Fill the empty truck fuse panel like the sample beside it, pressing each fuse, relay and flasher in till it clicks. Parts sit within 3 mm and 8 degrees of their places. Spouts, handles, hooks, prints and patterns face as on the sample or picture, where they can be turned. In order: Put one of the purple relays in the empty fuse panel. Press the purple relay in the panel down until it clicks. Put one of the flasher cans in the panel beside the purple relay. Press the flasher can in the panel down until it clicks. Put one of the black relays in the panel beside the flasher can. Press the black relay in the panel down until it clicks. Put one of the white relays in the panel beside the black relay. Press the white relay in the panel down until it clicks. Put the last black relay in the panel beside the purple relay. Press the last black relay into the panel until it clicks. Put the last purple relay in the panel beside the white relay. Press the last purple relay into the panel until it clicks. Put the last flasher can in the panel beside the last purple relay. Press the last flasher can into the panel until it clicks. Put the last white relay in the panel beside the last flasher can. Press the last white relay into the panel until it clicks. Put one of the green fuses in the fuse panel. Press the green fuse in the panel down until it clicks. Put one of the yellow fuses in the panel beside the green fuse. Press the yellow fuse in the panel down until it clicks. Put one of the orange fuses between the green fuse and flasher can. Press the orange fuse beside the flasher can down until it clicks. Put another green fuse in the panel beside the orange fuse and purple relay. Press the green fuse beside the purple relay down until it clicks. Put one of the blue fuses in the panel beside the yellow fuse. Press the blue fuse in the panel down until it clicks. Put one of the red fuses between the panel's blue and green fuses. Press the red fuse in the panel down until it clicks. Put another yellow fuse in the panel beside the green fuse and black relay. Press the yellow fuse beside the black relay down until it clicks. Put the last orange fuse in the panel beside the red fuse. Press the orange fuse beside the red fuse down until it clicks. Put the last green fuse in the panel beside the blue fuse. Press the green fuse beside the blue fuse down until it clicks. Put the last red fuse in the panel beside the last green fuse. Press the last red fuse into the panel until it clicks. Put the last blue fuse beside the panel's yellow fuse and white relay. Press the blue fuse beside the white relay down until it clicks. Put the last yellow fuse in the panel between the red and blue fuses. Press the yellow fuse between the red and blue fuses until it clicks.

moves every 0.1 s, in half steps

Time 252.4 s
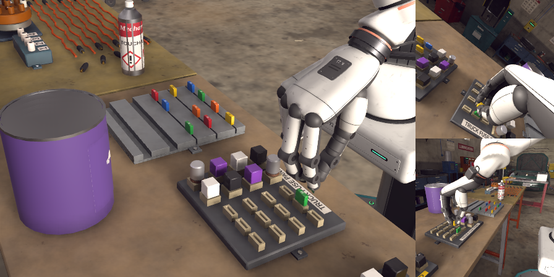C531 R546614410494600498415494448001t521555676i534577678m509576678r485560580l469559572e612509521

R515540476
R503530495
R498516504
Rt501520493i497490496m499490495r500501499
Rt501518494m499491496
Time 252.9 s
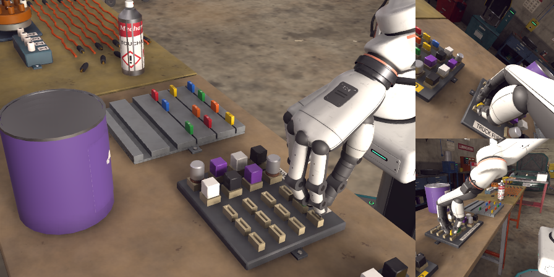C531 R548621407495600497415494448001t521555676i534577678m509576678r485560580l469559572e610510516

hold
hold
hold
R498498504
R497498505
hold
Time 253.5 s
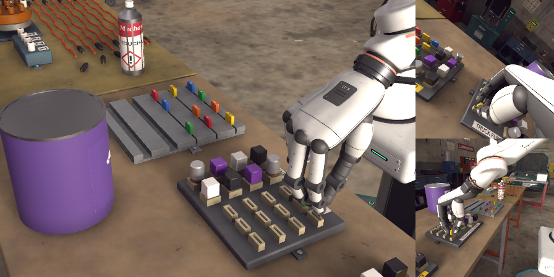C531 R547621407495600497415494448001t521554676i534578678m509576678r486561579l469559572e610510516

hold
hold
R499500502501496498500
R498504499502494496500
R498506499
